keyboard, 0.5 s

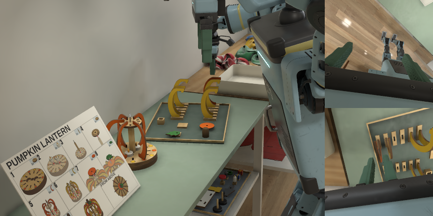R 191 635 2058, 2 100 0, -18 0 -98, 19. L 82 281 1074, 0 100 0, 0 0 100, 110. Base. Camera 812, -2 36 93, 100 5 0

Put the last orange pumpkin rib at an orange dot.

R> f32 e1
